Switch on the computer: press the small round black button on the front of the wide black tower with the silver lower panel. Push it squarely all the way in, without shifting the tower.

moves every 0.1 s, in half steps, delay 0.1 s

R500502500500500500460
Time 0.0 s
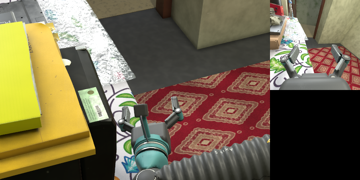C542 R514670427501507600596472501096e607649382

R500500497498496501460
R499496493498490501460
R500490487495484504500
R499486483494478505460
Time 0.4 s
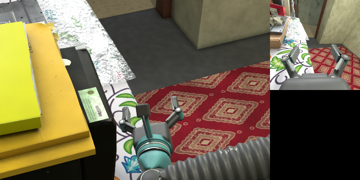C542 R514670426496508600596473506089e609648382

R498482478492472506460
R496482475492470506460
R496480475492468506460
R496480475493468508471
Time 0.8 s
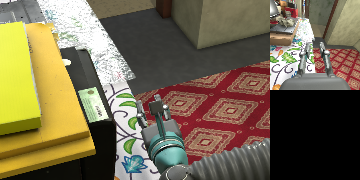C542 R513666422477513596594478526020e619646383

R497478474493468508500
R497480474493466508500
R497480474493466508500
R495480474493468508500
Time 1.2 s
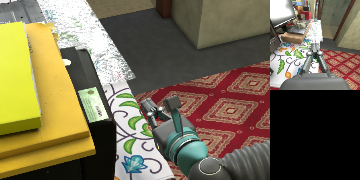C542 R513661416454515587586485548000e632645385

R495480474495468506500
R496480472495466506500
R495480474495466506500
R493480475495466506500
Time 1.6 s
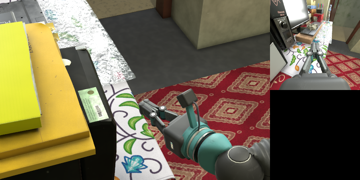C542 R511655410432515572571492570000e645646388

R492480473496466508500
R493480472496466508500
R493482472498468507500
R493480472499468508500
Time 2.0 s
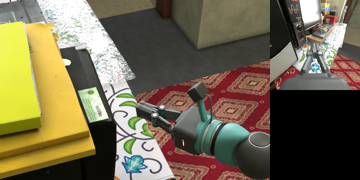C542 R510651405418513555556497583000e652647389

R492480473501466507500
R490482475499466506500
R490484475499466506500
R488484474501466507500
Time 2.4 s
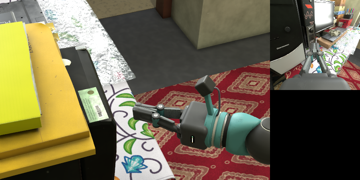C542 R508647399407509535535499594000e658648388

R488486474501466507500
R486488475499466506500
R488486481499472508500
R490492487499478506500
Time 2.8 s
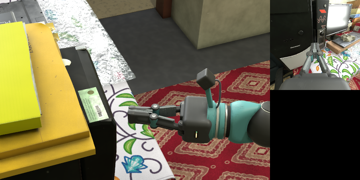C542 R505643394401505511511500599000e660648385

R491504489500482503500
R491506489498482501500
R489502489498480501500
R486500485498474501500
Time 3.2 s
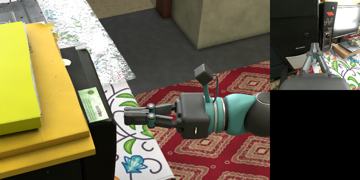C542 R503642391400502496496501600000e657648383

R483500485500470503500
R483500488501468504500
R485500491502472503500
R489500493501480502500
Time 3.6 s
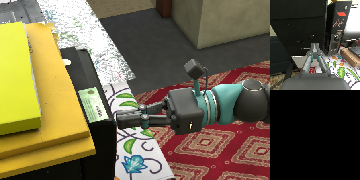C542 R500641388403501475475500597000e650647382

R494502495501488502500
hold
R498502501498498501500
hold
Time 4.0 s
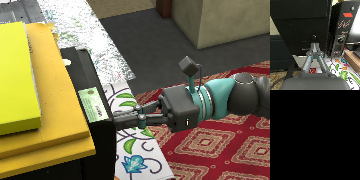C542 R499641387405500469469500595000e648646382

hold
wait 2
R500504500
R500506500
hold
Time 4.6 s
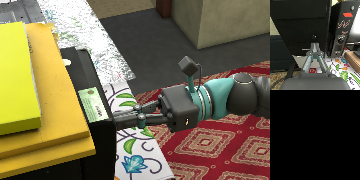C542 R499641388405500469469500595000e648646382

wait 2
R500500500
R499496498
R495494497
R493494498
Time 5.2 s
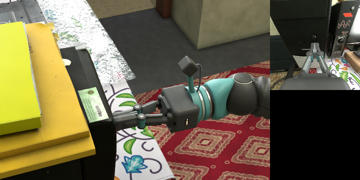C542 R499640387405500469469500595000e648646382

R493494498
R495494497
R495494497
R493494498
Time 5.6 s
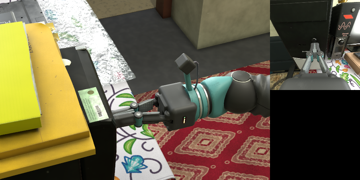C542 R498639387405500469469500595000e647646383

R492496496
R492498496
R490498497
R490500497
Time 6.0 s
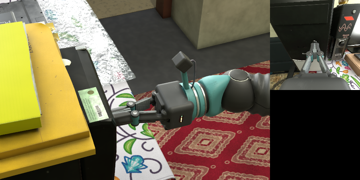C542 R496637386405500469469500595000e645646383

R489502496
R489502496
R490504497
R493502498
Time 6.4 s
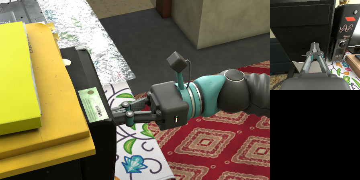C542 R494637385405500469469500595000e643646384

R494502499
R494502499
R493502498
R493502498
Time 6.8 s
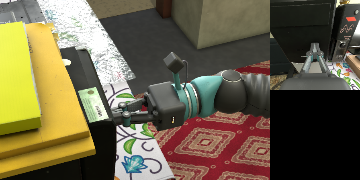C542 R493637385405500469469500595000e642646384

R500504500
hold
hold
hold
hold
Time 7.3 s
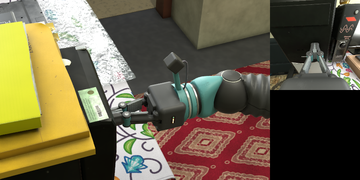C542 R493637385405500469469500595000e642646384

hold
R515502503
R534502511502500499540
R560500519500500500540
R575504525500500500540
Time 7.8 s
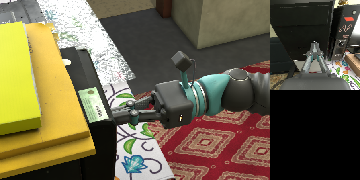C542 R497637387405500469469500595000e645646383

R581502526500500500540
R571504523502500499540
R554502517502500499540
R534502511500500500540
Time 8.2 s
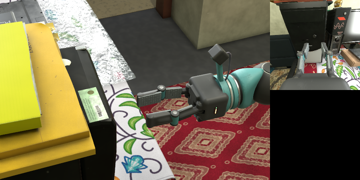C542 R513637392405500469469500595042e658648377

R516504505499500498540
R506504501500500500533
R500502500
hold
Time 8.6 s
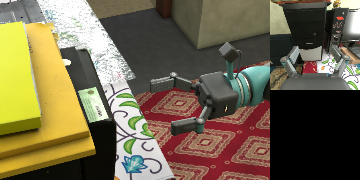C542 R516637393405500469469500595096e661649375

hold
hold
hold
hold
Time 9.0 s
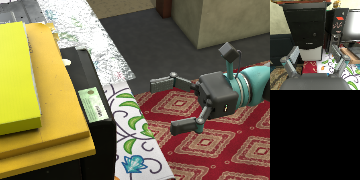C542 R516637393405500469469500595096e661649375

hold
hold
hold
hold
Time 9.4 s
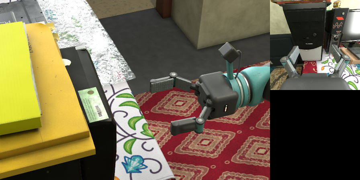C542 R516637393405500469469500595096e661649375

done
